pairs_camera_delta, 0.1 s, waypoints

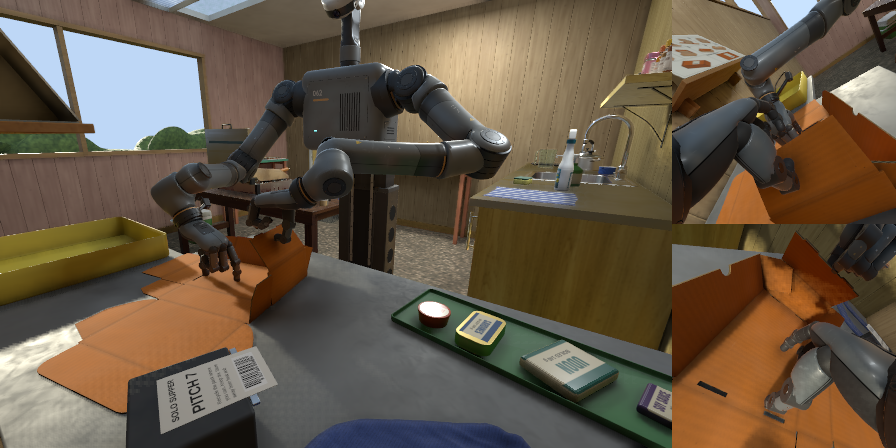R -285 121 745, 0 96 27, 90 12 -42, 48, tips 16 4 124, 28 94 125, 6 44 75, -13 41 66. L -160 24 686, -35 86 36, 88 43 -18, 27, tips 17 -17 108, 27 -76 109, 6 -44 75, -13 -40 66. Base. Camera 339, 1 -96 -27

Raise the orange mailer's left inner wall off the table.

R: position x=-2 y=-39 z=-12 rotation rx=+0.0 ry=-0.1 rz=+0.0 grip=+5 thumb thumb_x=+0 thumb_y=-4 thumb_z=+0 index index_x=+0 index_y=-1 index_z=-1 middle middle_x=+0 middle_y=+0 middle_z=+0 ring ring_x=+0 ring_y=+0 ring_z=+0 | L: position x=+39 y=-23 z=-25 rotation rx=-1.7 ry=+1.5 rz=-5.6 thumb thumb_x=+0 thumb_y=+0 thumb_z=+0 index index_x=+1 index_y=+0 index_z=+0 middle middle_x=+0 middle_y=-1 middle_z=+0 ring ring_x=+0 ring_y=-1 ring_z=+0 | base forward=+0 left=+0 turn_left=+0.0
